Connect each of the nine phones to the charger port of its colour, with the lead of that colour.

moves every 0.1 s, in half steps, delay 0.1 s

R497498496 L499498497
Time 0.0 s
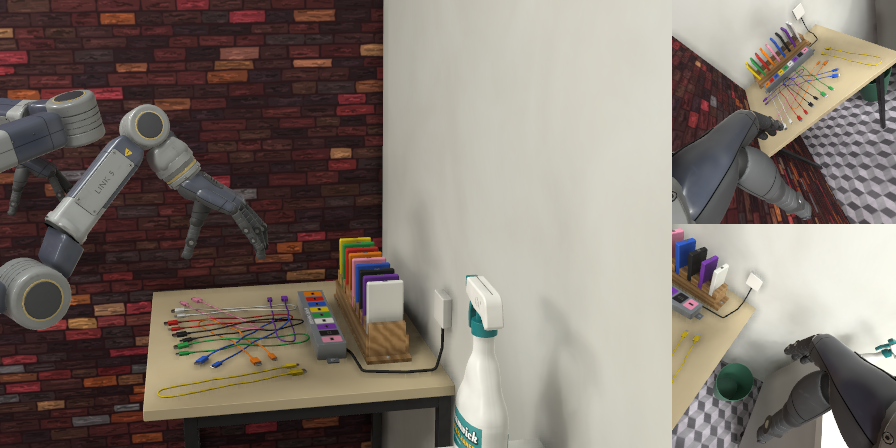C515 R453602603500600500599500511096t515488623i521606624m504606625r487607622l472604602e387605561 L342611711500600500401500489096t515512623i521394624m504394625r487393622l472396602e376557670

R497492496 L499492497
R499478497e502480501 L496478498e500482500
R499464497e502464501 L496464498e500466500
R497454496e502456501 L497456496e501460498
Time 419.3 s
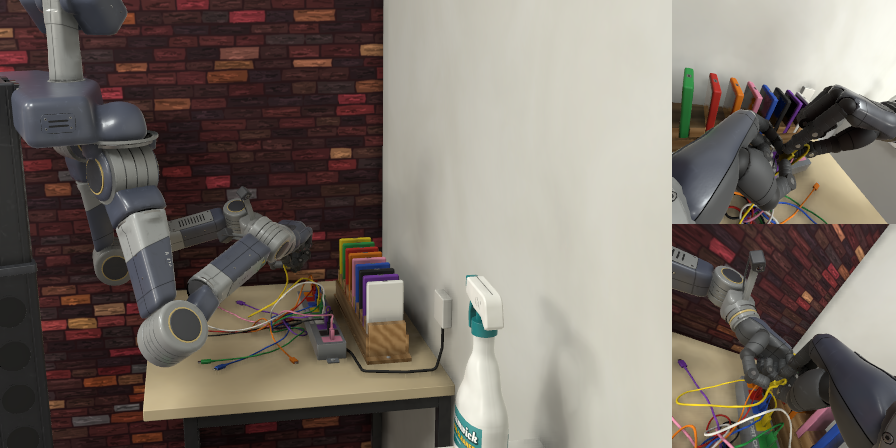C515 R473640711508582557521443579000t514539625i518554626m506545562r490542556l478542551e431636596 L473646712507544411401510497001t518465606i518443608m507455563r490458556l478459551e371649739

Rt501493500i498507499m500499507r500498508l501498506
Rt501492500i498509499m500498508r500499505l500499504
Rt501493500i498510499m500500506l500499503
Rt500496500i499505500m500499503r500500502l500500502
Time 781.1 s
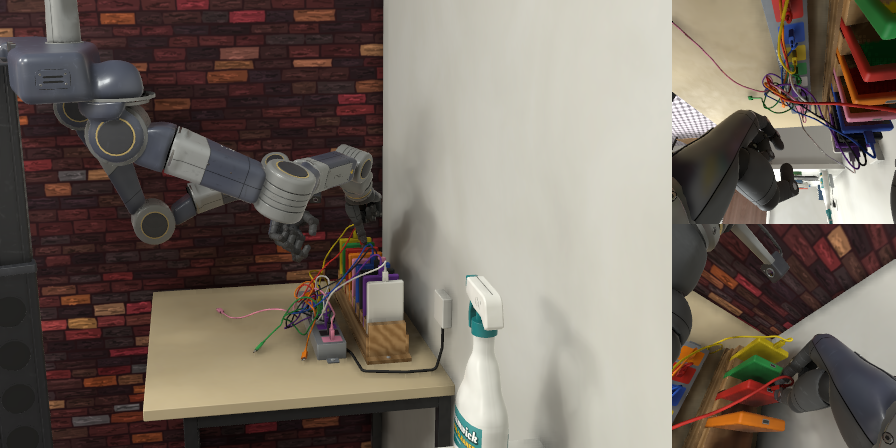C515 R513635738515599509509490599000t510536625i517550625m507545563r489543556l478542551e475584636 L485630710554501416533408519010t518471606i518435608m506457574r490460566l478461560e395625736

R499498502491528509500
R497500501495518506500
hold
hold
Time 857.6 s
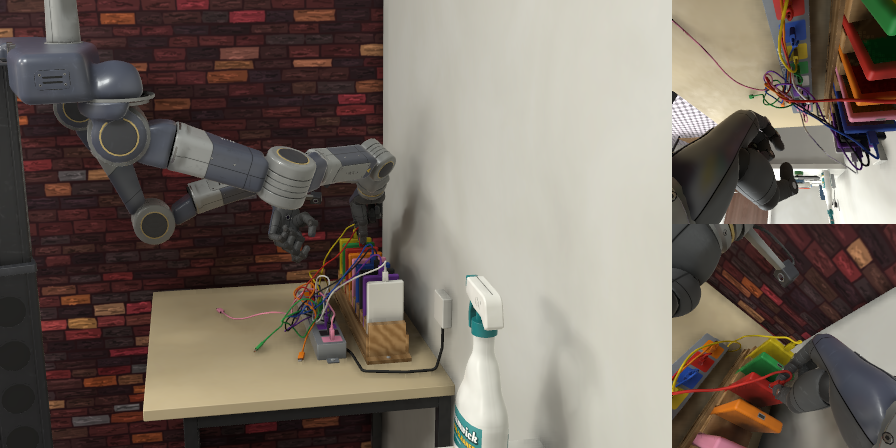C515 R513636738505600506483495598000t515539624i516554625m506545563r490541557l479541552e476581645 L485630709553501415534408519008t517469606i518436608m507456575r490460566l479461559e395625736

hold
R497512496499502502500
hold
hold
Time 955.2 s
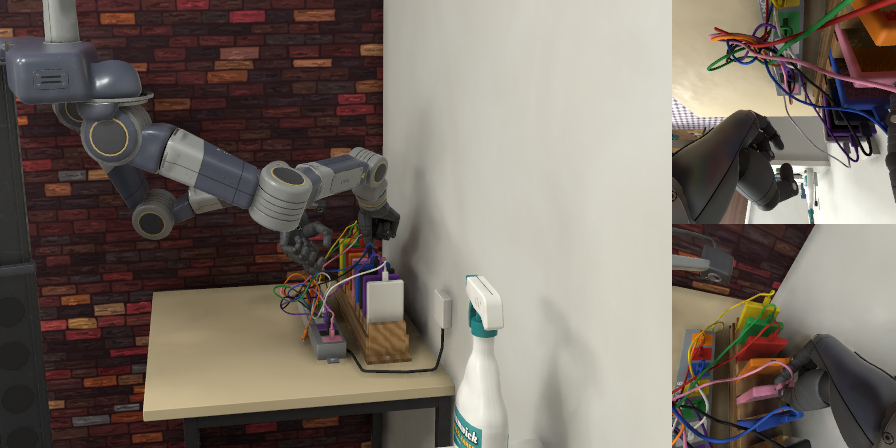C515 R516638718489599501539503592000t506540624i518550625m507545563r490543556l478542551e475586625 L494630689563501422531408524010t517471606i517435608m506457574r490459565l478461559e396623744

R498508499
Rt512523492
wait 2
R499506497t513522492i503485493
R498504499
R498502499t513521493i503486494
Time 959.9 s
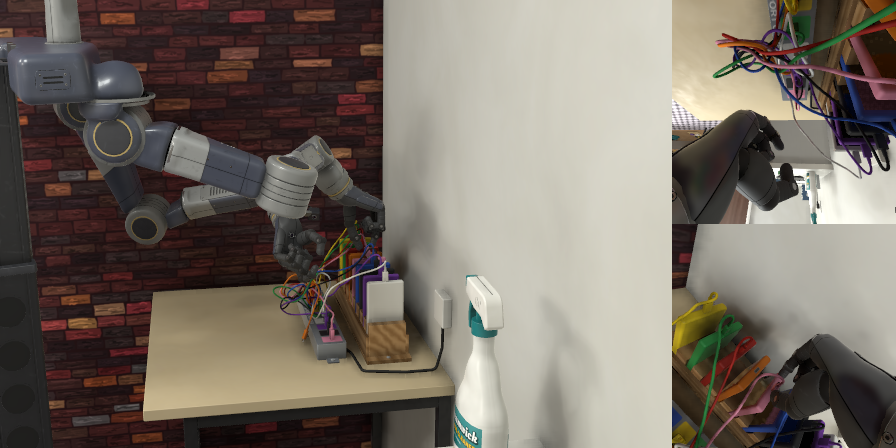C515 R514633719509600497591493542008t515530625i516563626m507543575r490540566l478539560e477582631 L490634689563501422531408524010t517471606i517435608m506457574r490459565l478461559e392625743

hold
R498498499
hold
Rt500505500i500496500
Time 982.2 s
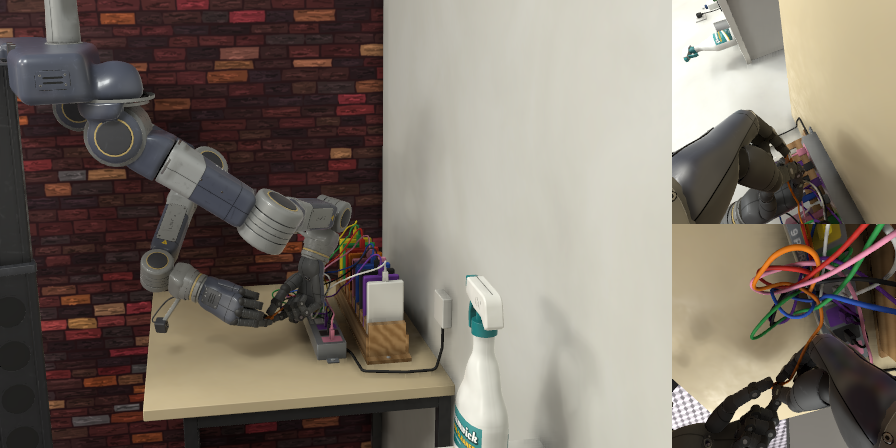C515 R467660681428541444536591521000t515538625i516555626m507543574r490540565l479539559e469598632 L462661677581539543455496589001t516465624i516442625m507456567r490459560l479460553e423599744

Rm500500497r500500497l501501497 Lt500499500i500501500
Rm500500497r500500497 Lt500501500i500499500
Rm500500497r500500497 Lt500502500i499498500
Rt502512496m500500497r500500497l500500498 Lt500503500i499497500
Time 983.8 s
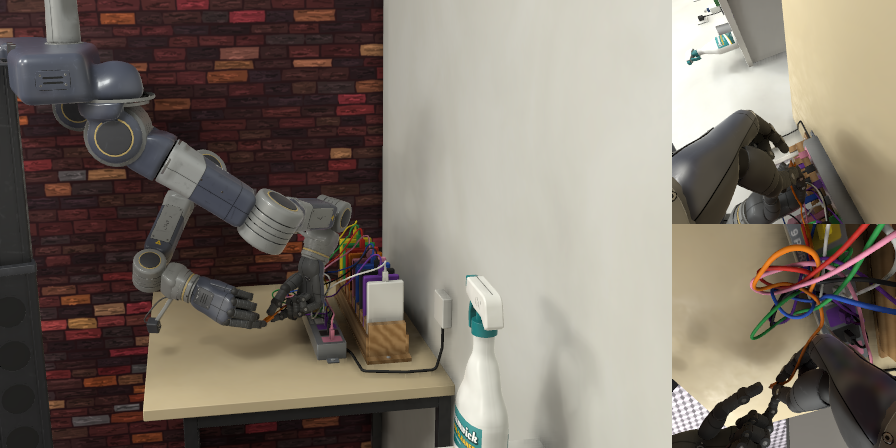C515 R467660681429541443536591521000t515538624i516555626m507545563r490543556l478542551e469598632 L457660675581539543455496589011t515471624i516434625m506457574r490459565l479461559e422601742

R491496472504482497500 L473498500
R490494464503482499500e502494472 L480498506
R490494460501480498500
R489494457502480496500
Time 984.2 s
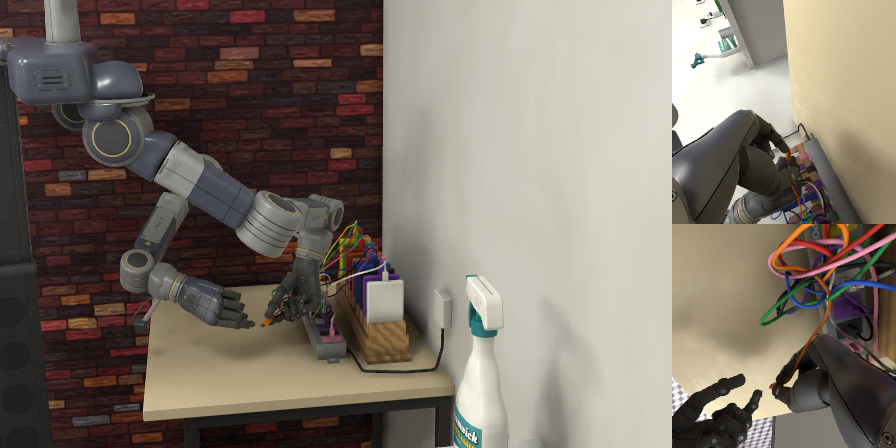C515 R466659675437544436534590528000t515538624i516555626m507545563r490543556l478542551e469597627 L452660674581539543455496589011t515471624i516434625m506457574r490460566l479461559e421603742

R488494455504482497500 L497500501
R488494455504482497500
R490494455504480497500
R489494457503480499500
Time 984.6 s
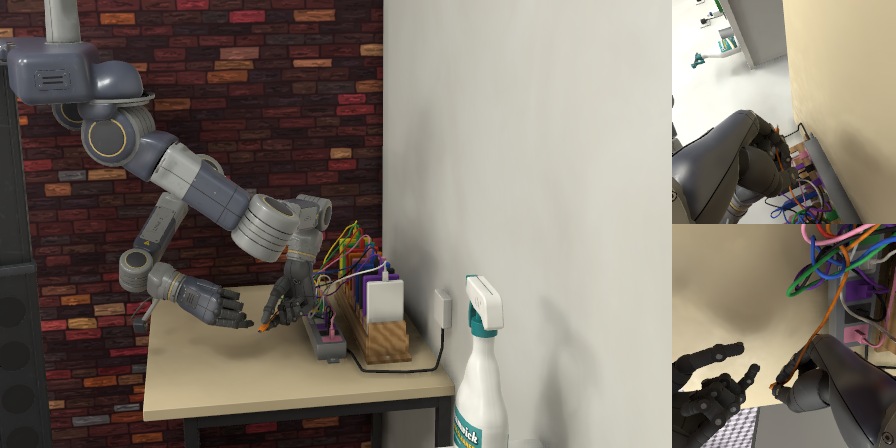C515 R465658665448546428532588534000t515538624i516555626m507545563r490543556l478542551e468597618 L452660674581539543455496589011t515471624i516434625m506457574r490460566l479461559e421603742

R491494458501484498500
R491494463501488498500e496488467
R493496468e500482471
R493496472e500484476
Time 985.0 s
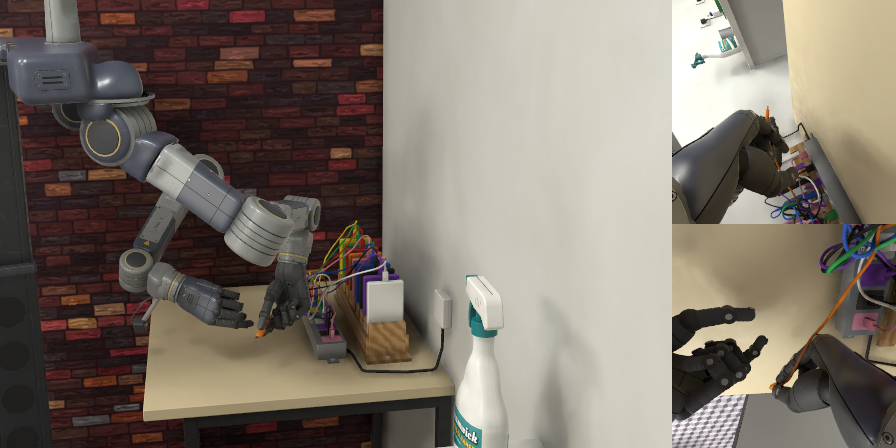C515 R463657656458548423528587540000t515538624i516555626m507545563r490543556l478542551e466595609 L452660674581539543455496589011t515471624i516434625m506457574r490460566l479461559e421603742

Re502490487
R497498496
hold
hold
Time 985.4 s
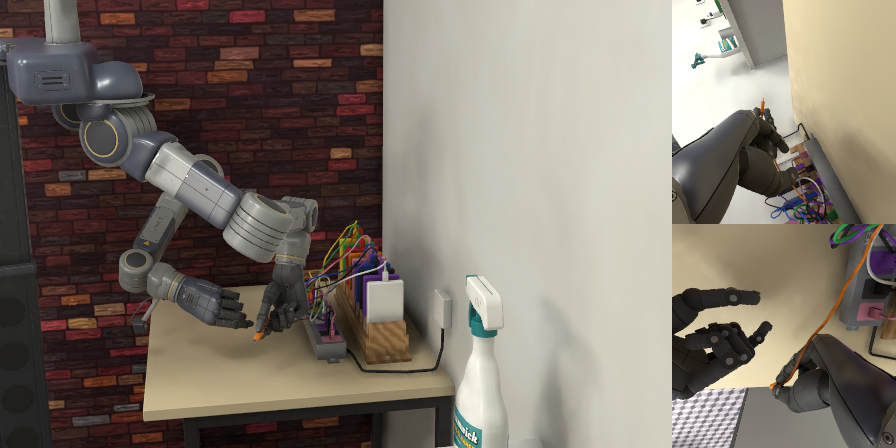C515 R463657652458548423528587540000t515538624i516555626m507545563r490543556l478542551e466593606 L452660674581539543455496589011t515471624i516434625m506457574r490460566l479461559e421603742

hold
R492496485 Li500501500
R488492470 Lt500496499i500503499
R488486465 Lt500499500i500501500
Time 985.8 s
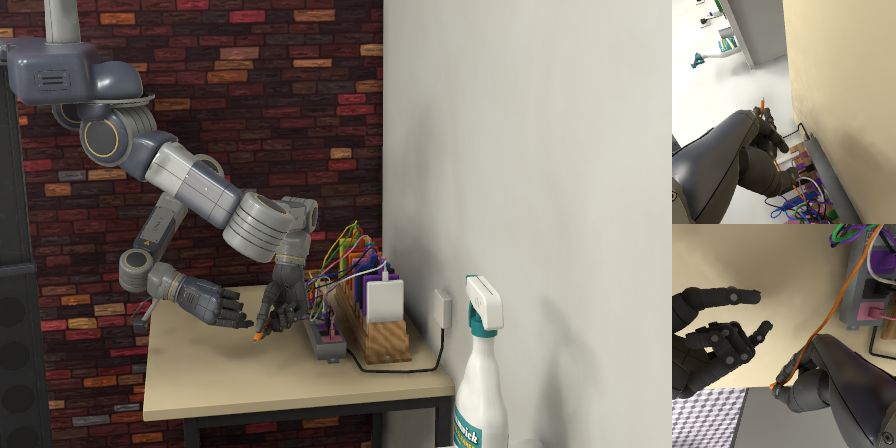C515 R463657651458548423528587540000t515538624i516555626m507545563r490543556l478542551e466593605 L452660674581539543455496589011t515471624i516434625m506457574r490460566l479461559e421603742

R490480471501500498500e498476472 Lt500497500i500502500
R497472488507500495500e506460474 Lt500494499i500505499m500500498r500500498l500500498
R502464505514502489500e501468474 Lt501490497i501510497m500500497r500500497l500500497
R505460513519504487500e494478471 Lt499503501i499499501m500500501r500500501l500500501
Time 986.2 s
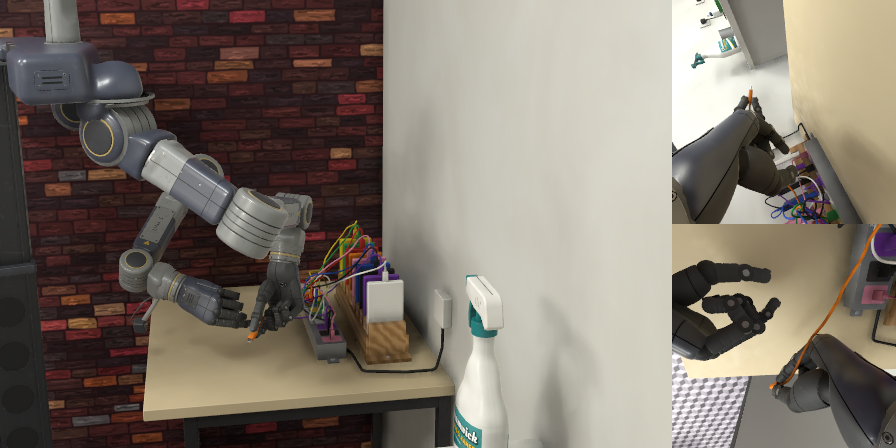C515 R461654645459550424529587541000t515538624i516555626m507545563r490543556l478542551e465588598 L452660674581539543455496589008t515469624i516436625m506457574r490460566l479461559e421603742

R505458513522504486500 Lt499506502r500500502l500500502
R504456515522504486500 Lt499508502i499494502l500500502
R505458518522504486500
R508458520523504484500
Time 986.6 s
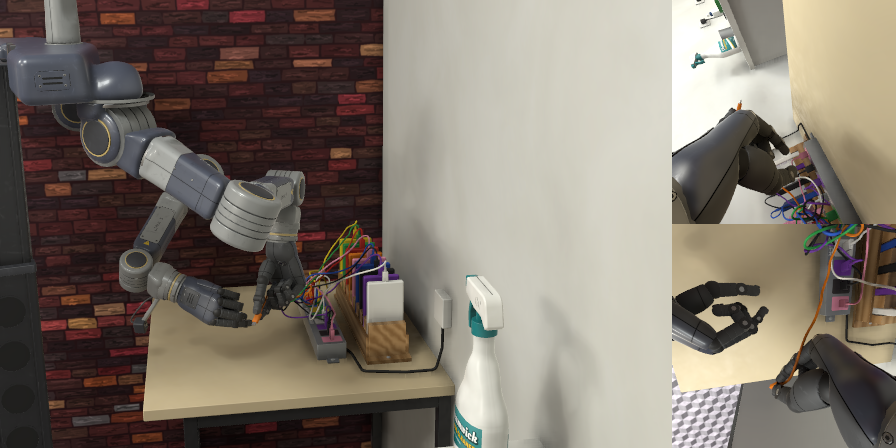C515 R463644649463566435539575554000t515538624i516555626m507545563r490543556l478542551e463584591 L452660674581539543455496589008t515470625i515436626m506457574r490460566l478461560e421603742

R510458520524504483500
R510458525524504483500
R512458530526504483500
R517458539526506483500
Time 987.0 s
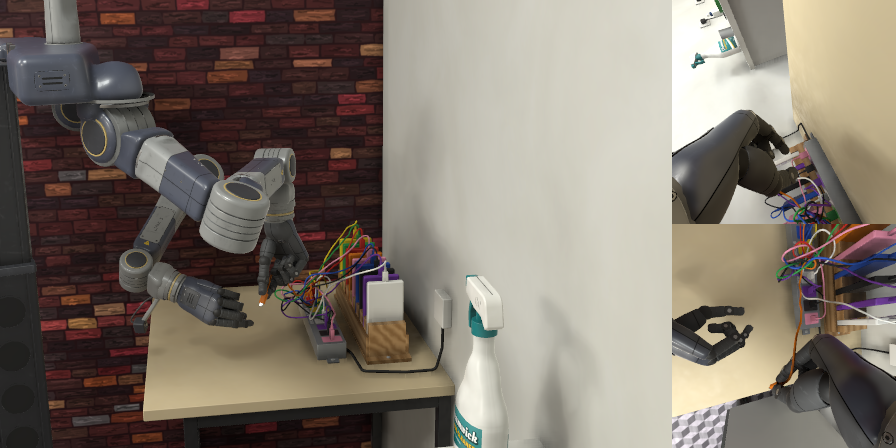C515 R466636654471581449549559564000t515538624i516555626m507545563r490543556l478542551e459583586 L452660674581539543455496589009t515471624i515436625m506457574r490460566l478461560e421603742

R520460545526506483500e500498500
R525458554526506483500e506504510
R531456561526506483500e511514523
R535458570523506484500e521516535
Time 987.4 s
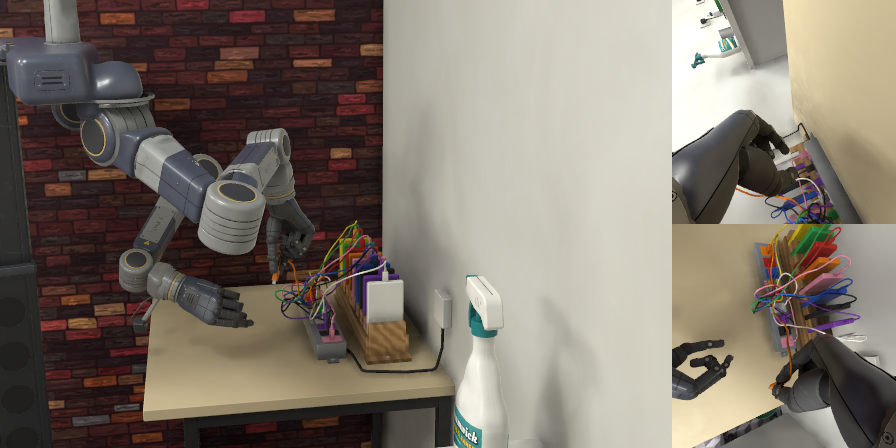C515 R471628664480592467558539572000t515538624i516555626m507545563r490543556l478542551e458584586 L452660674581539543455496589009t515471624i515436625m506457574r490460566l478461560e421603742

R540462574521504488500e528506542 L497500501499498502500
R541466577520498490500e530500543 L500500500488488507500
R542470580520490490500e528500542 L504500497474478517500e488512506
R543478578520484492500e524500543 L504500495468470520500
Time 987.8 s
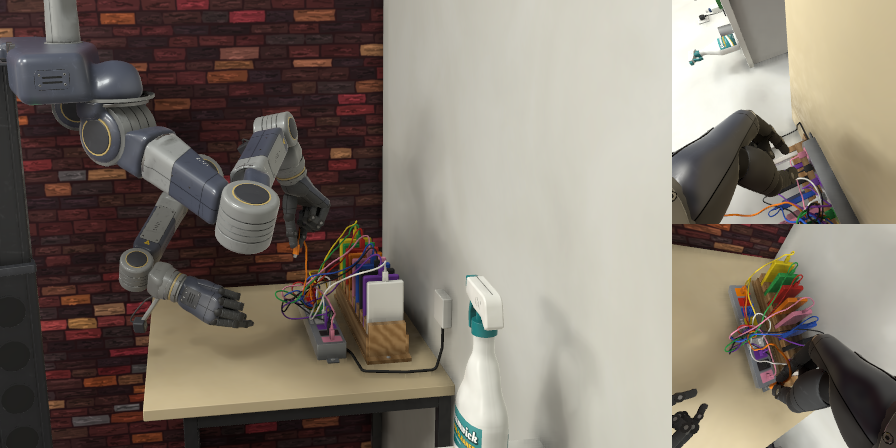C515 R480620681488598483563521575000t515538624i516555626m507545563r490543556l478542551e464585594 L452660674579543545452498587009t515471624i515436625m506457574r490460566l478461560e420603742

R543486576516478494500e522500542 L504498495465468521500
R542492574515472496500e521500543 L503498495465468523500
R541494573512468497500 L501498494463466522500
R540496570510466498500 L501498494463464522500
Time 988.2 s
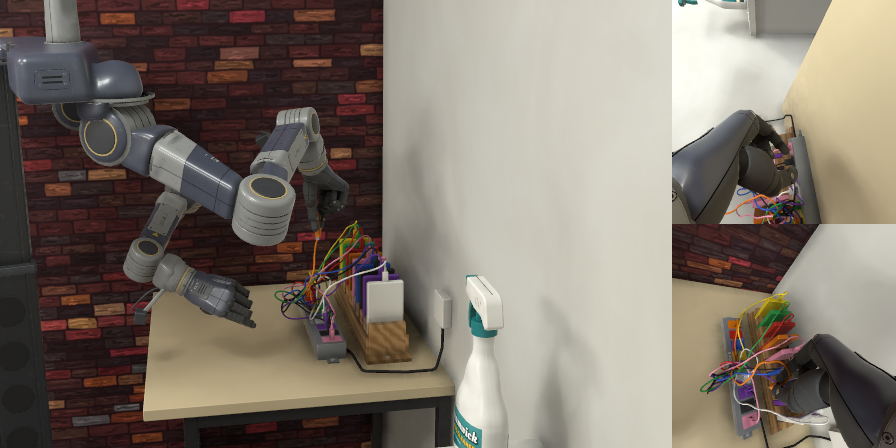C515 R489616696493600493553510585000t515538624i516555626m507545563r490543556l478542551e469585604 L453661673562563547435507575009t515471624i515436625m506457574r490460566l478461560e416608743

R539496567509466500500 L503496495462464524500
R537496566508466502500 L503494493460464523500e479518501
R535494566506468501500 L502492492460462523500e481518498
R533496560506472501500 L503492490459460525500e478520496
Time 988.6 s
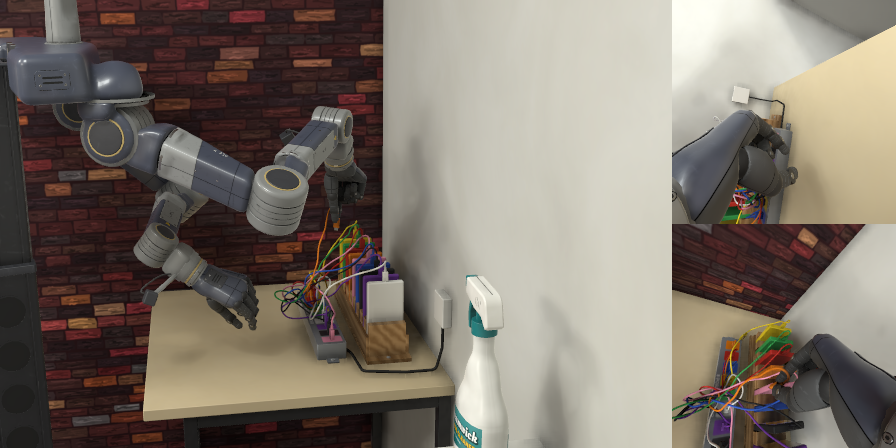C515 R500616713494600499526503596000t515538624i516555626m507545563r490543556l478542551e474584617 L452661671533587537413512548009t515471624i515436625m506457574r490460566l478461560e410613744

R532502553505474503500 L503490490457458524500e478520496
R534510545504474502500 L506488492457456524500
R535520539504474502500 L506486492457456524500
R537534529504476502500 L510484494459456525500
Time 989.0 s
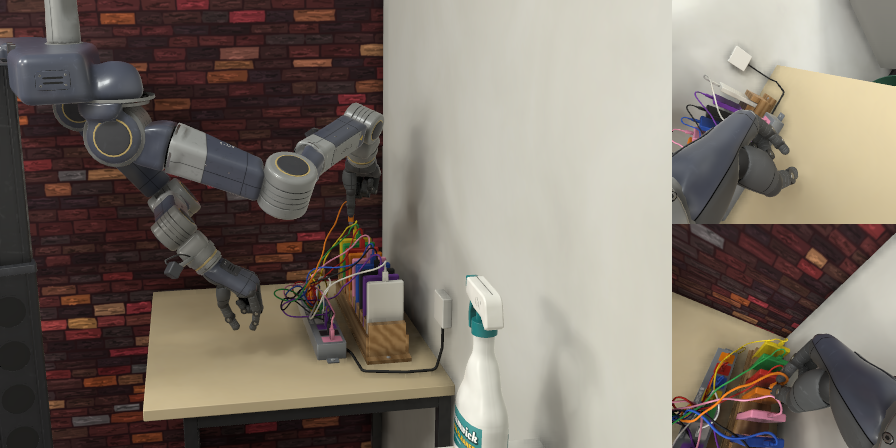C515 R508616725492600501506500600000t515538624i516555626m507545563r490543556l478542551e477581632 L453660668507599514401505515009t515471624i515436625m506457574r490460566l478461560e406617742

R534540521502480501500 L509484495462458524500
R520528509500488500500 L506490496475474515500
hold
hold
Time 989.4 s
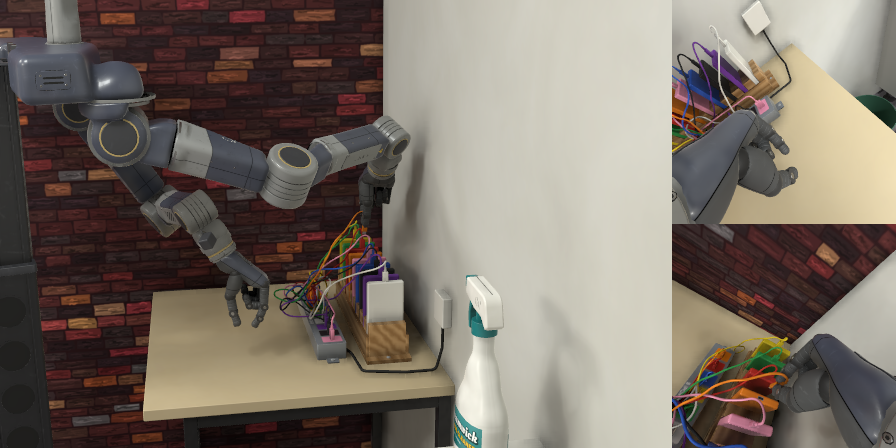C515 R515624730490600501491499600000t515538624i516555626m507545563r490543556l478542551e476580644 L454657666490599487401489488009t515471624i515436625m506457574r490460566l478461560e402620741

hold
L497498501500500500500
hold
L504494502491488505500
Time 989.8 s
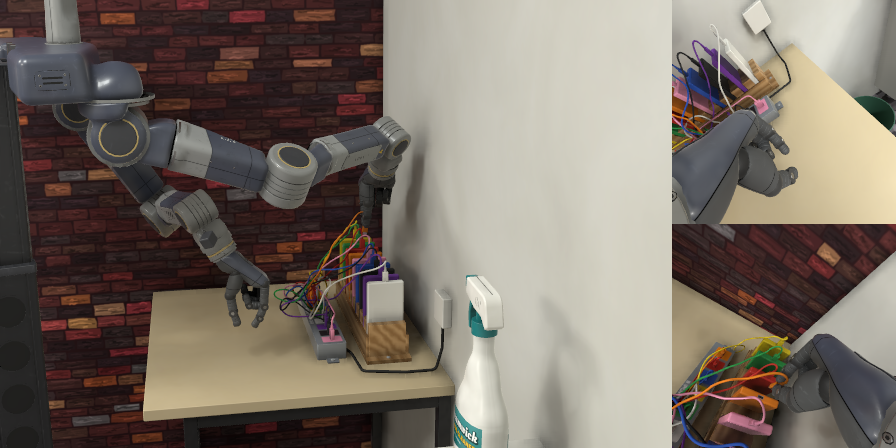C515 R515624729491600501491498600000t515538624i516555626m507545563r490543556l478542551e476580644 L454657666490599486401488488009t515471624i515436625m506457574r490460566l478461560e402620741

L511486501473470516500e496502500
L515478501462456524500e494504499
L519476502458452527500e490506497
L522476506458450527500e490506497
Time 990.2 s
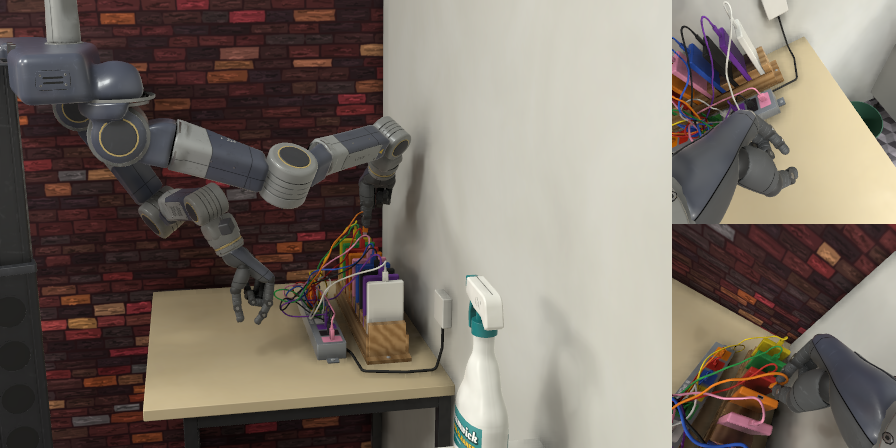C515 R515624729491600501491499600000t515538624i516555626m507545563r490543556l478542551e476580644 L456654665485593468407475472009t515471624i515436625m506457574r490460566l478461560e401621740

L523476511460450528500
L526476515460452528500
L527476517461452526500
L528476520463452527500
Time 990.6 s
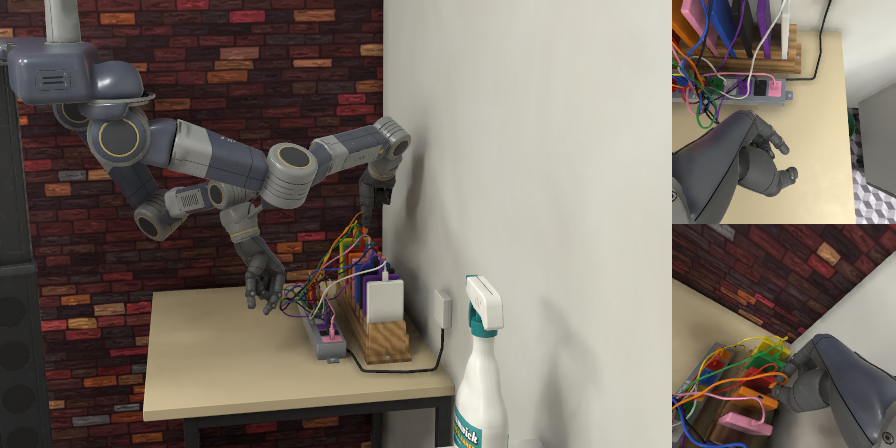C515 R515624729491600501491499600000t515538624i516555626m507545563r490543556l478542551e476580644 L462648666485575435430446453009t515471624i515436625m506457574r490460566l478461560e399622740

L528478525462452528500
L531478528462452528500
L531478533465454527500
R497502501 L530480534465456527500
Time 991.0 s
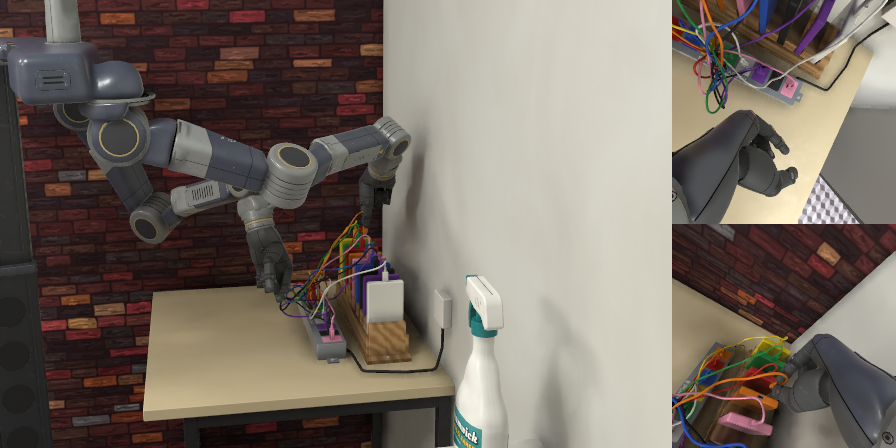C515 R515624729491600501491499600000t515538624i516555626m507545563r490543556l478542551e476580644 L469643670500551414462420453009t515471624i515436625m506457574r490460566l478461560e396624739

R497510501 L527482537466456526500
R496516500 L526482539466458526500
R496520498 L525482541466460526500
R497520496 L526482543466462526500
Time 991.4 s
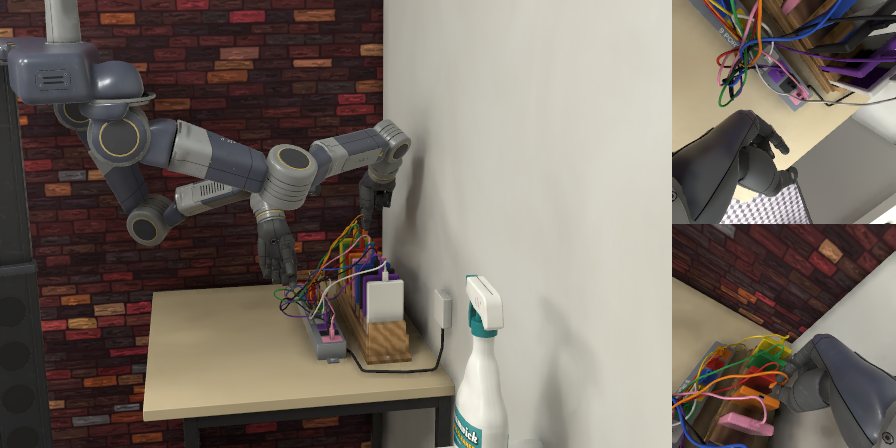C515 R515626730490600501491499600000t515538624i516555626m507545563r490543556l478542551e476581644 L477638678522529407494405469009t515471624i515436625m506457574r490460566l478461560e394625739

R498520495 L523484544466462524500
R498516495 L521486543468464525500e494502508
R498512495 L519488544468466525500
R498508495 L518488546467468522500
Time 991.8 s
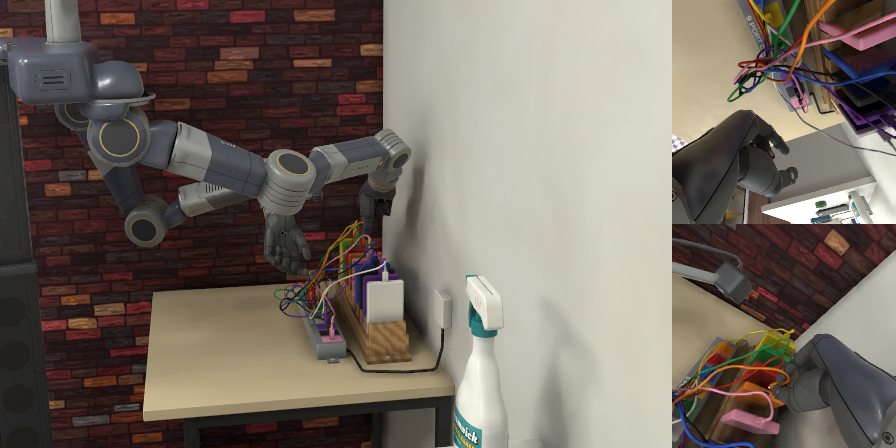C515 R515630729490600501491499600000t515538624i516555626m507545563r490543556l478542551e475583644 L483634688544512411518402495009t515471624i515436625m506457574r490460566l478461560e392626740

L515488547468470520500
R496500498 L511490536477478516500
L505496518490490506500
L499498502
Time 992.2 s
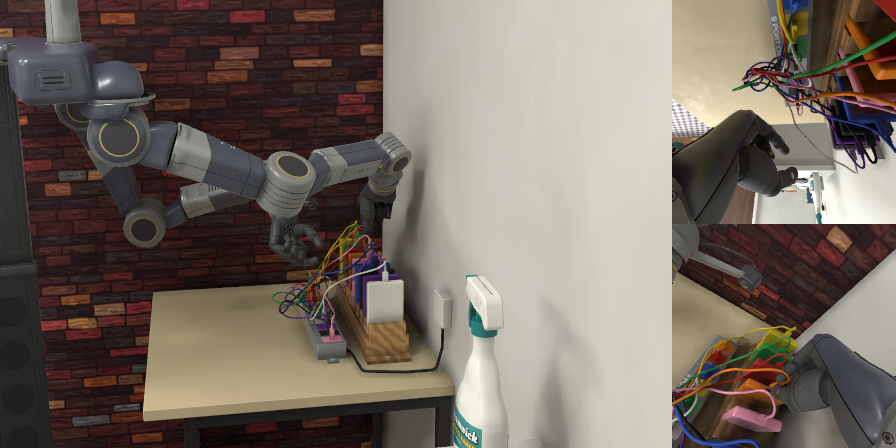C515 R515632728491600501491499600000t515538624i516555626m507545563r490543556l478542551e475584644 L488631697561502421531407522009t515471624i515436625m506457574r490460566l478461560e390626740

L497498496500500500500
hold
hold
hold
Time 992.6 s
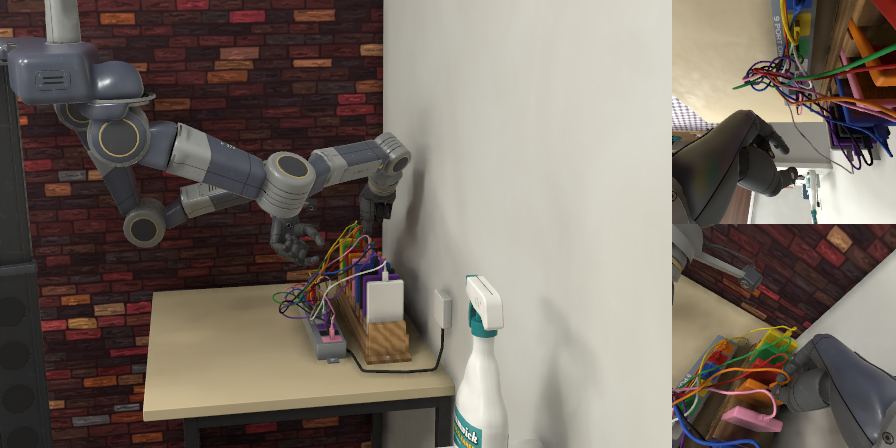C515 R515632728491600501491499600000t515538624i516555626m507545563r490543556l478542551e475584644 L488631698562501422531408523009t515471624i515436625m506457574r490460566l478461560e390627740

R494502495509500491500e500512473
R491504491516500485500
R493504492512502488500
hold
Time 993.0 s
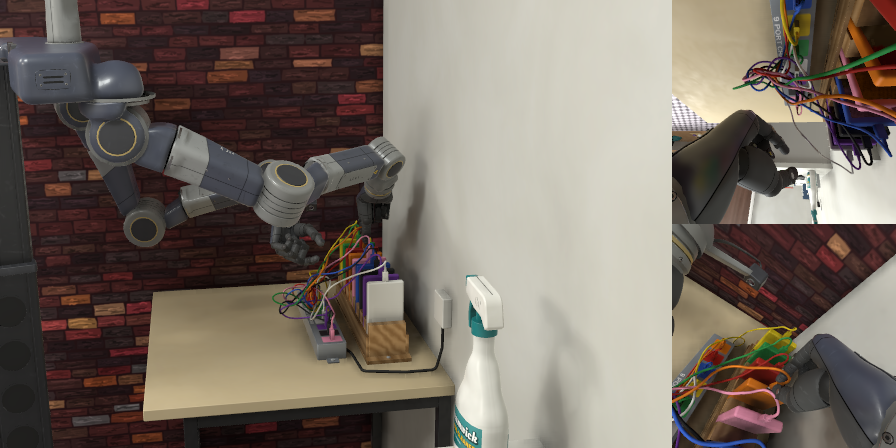C515 R514632727497600507491492599000t515538624i516555626m507545563r490543556l478542551e475587638 L488631698562501422531408523009t515471624i515436625m506457574r490460566l478461560e390626740

hold
R497500501
hold
hold
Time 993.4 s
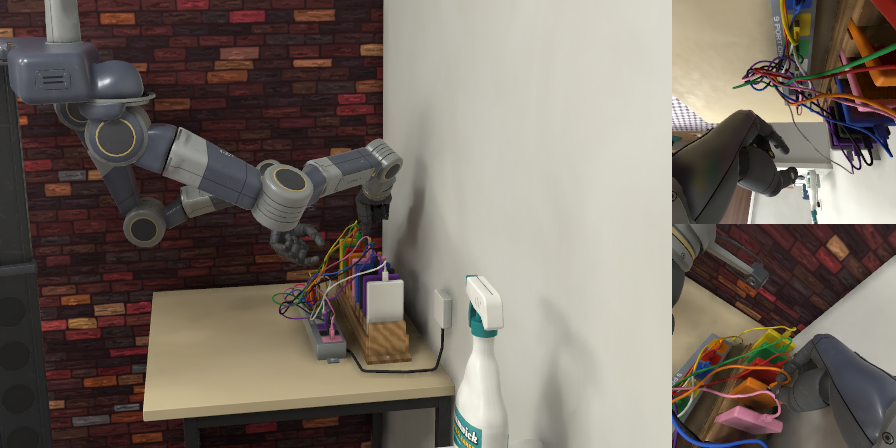C515 R514633728498600508492492599000t515538624i516555626m507545563r490543556l478542551e474588636 L488631698562501422531408523009t515471624i515436625m506457574r490460566l478461560e390626740

hold
hold
R496498498
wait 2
R499500497
hold
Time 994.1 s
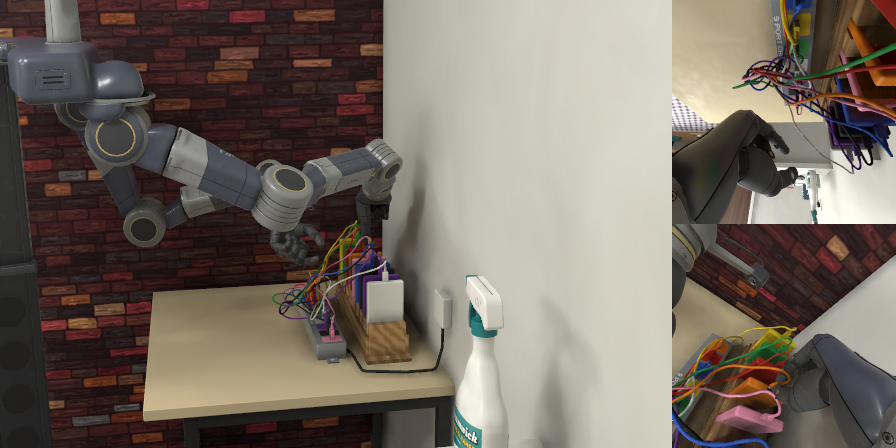C515 R514633727498600508492492599000t515538624i516555626m507545563r490543556l478542551e474588636 L488631698562501422531408523009t515471624i515436625m506457574r490460566l478461560e390626740

R499502497
hold
hold
hold
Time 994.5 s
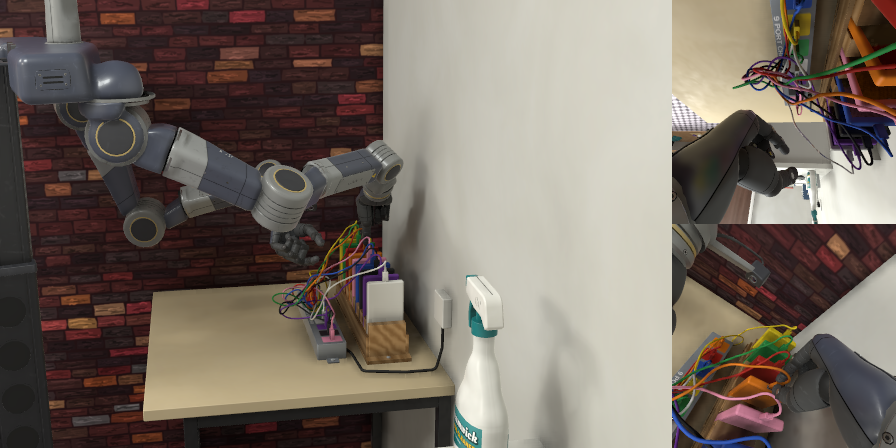C515 R515633727498600508492492599000t515538624i516555626m507545563r490543556l478542551e474588636 L488631698562501422531408523009t515471624i515436625m506457574r490460566l478461560e390626740

hold
R497500501
R497502501
hold
R496502498
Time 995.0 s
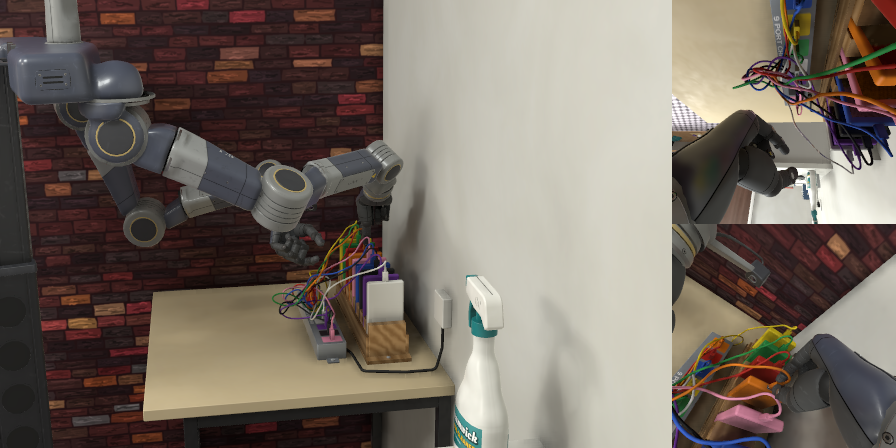C515 R515633727498600508492492599000t515538624i516555626m507545563r490543556l478542551e474588636 L488631698562501422531408523009t515471624i515436625m506457574r490460566l478461560e390626740

R496504498
hold
hold
R498500499t501514496i502486495
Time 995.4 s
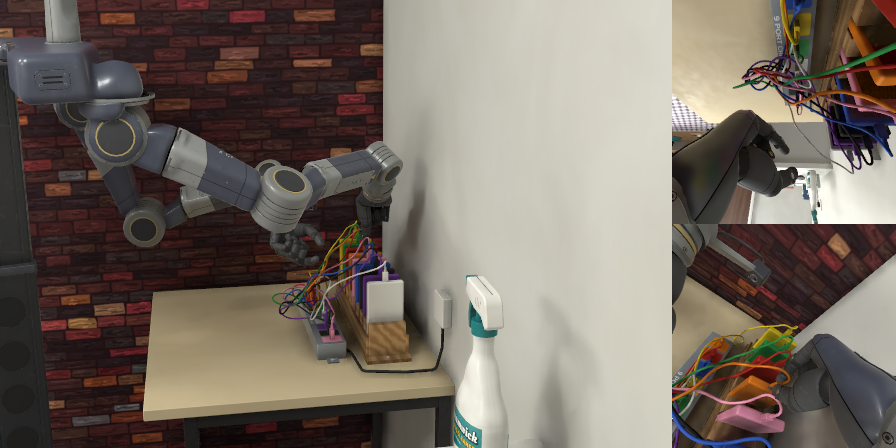C515 R514634727498600508492491599000t515538624i516555626m507545563r490543556l478542551e474589636 L488631698562501422531408523009t515471624i515436625m506457574r490460566l478461560e390626740

R498498499t501515495i502485494
hold
Rt502515494i503484494
hold
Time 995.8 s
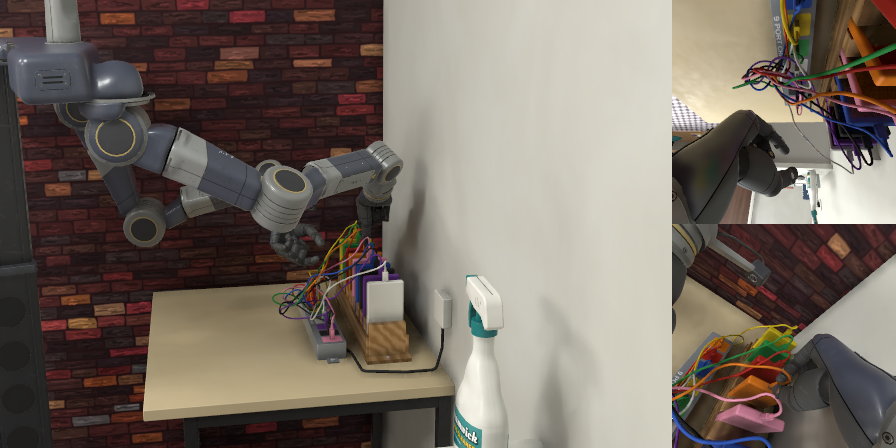C515 R515634727498600508492492599000t515539625i516555626m507545563r490543556l478542551e474589636 L488631698562501422531408523009t515471624i515436625m506457574r490460566l478461560e390626740

hold
R497500501
R497502501
R498504499
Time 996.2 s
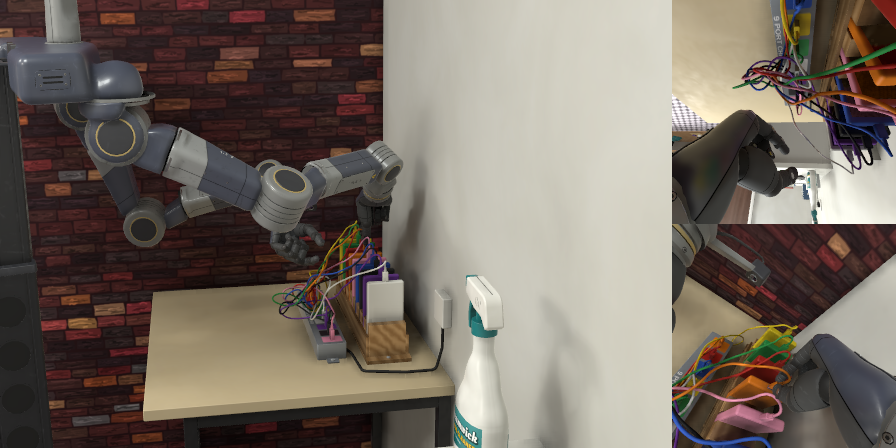C515 R515634727498600508492492599000t515539624i517555626m507545563r490543556l478542551e474589636 L488631698562501422531408523009t515471624i515436625m506457574r490460566l478461560e390626740

R498506499
hold
hold
hold
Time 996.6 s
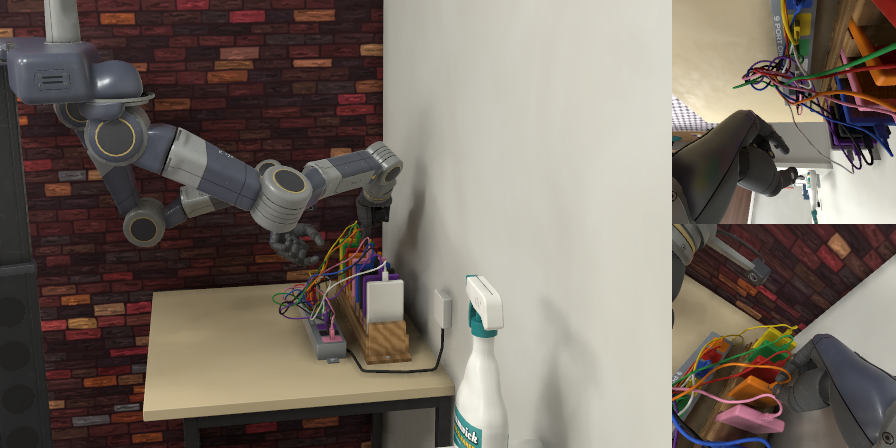C515 R515634727498600509492491599000t515539624i517555626m507545563r490543556l478542551e474589637 L488631698562501422531408523009t515471624i515436625m506457574r490460566l478461560e390626740

R497506496t502518493i503481492
R495508496t502519493i503480491
R497508496
R497508496
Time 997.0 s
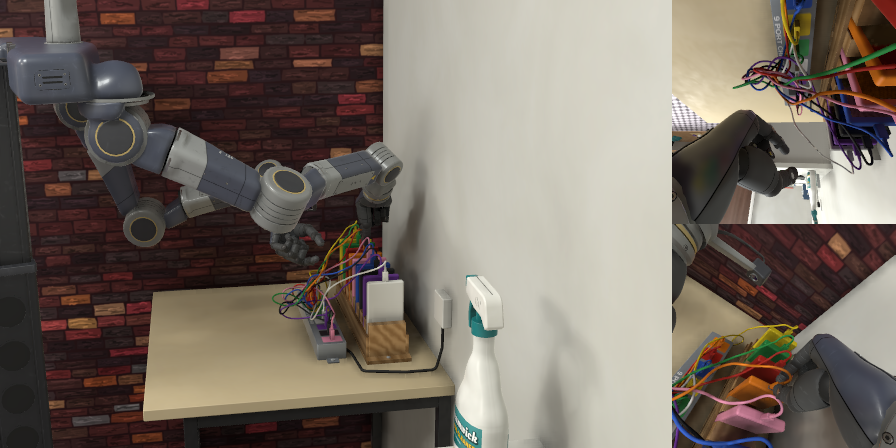C515 R514634727498600509492491599000t514539624i516554626m507545563r490543556l478542551e474589636 L488631698562501422531408523009t515471624i515436625m506457574r490460566l478461560e390626740

hold
L499500502
hold
R499512497t503520492i504479491
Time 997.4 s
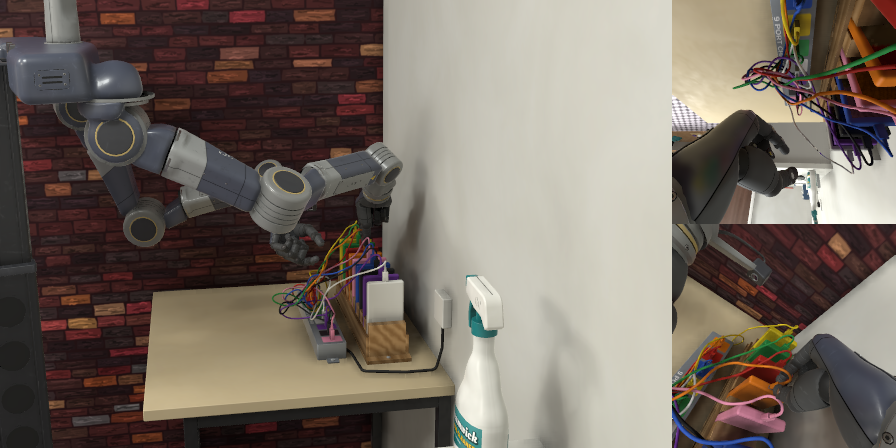C515 R514634727498600509492491599000t514539624i516554626m507545563r490543556l478542551e474589636 L488631698562501422531408523009t515471624i515436625m506457574r490460566l478461560e390626740

R499514497
hold
hold
R497516496t503521491i504478490
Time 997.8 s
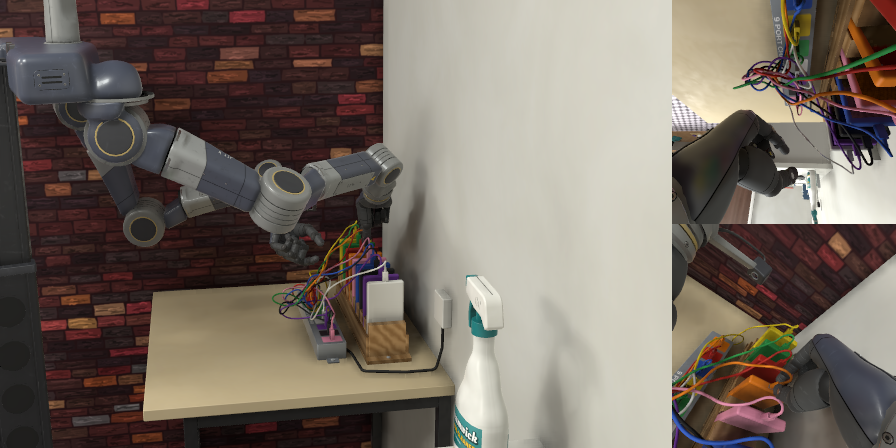C515 R515634727498600509492491599000t514539624i516555626m507545563r490543556l478542551e473589636 L488631698562501422531408523009t515471624i515436625m506457574r490460566l478461560e390626740

R495518496
Ri504477490
R497516496
hold
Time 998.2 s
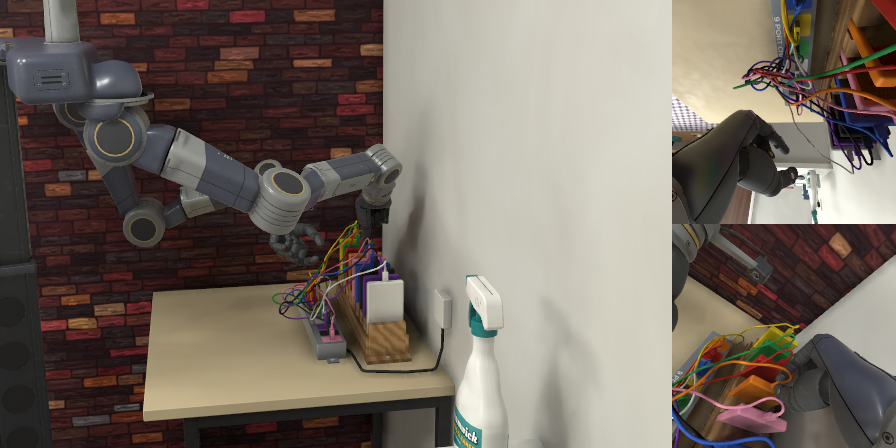C515 R514635727499600509492491599000t514540624i517555626m507545563r490543556l478542551e473590636 L488631698562501422531408523009t515471624i515436625m506457574r490460566l478461560e390626740

hold
R497520496497510501500
R497522496497520501500t503521491i504475488
hold
